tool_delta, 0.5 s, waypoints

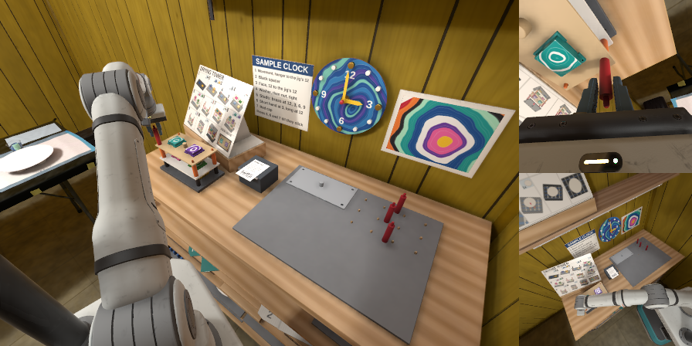R -433 475 871, -13 94 32, -93 -1 -36, 21. Camera 660, -2 63 78, 100 4 0

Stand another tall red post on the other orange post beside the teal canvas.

R496500488500500500504
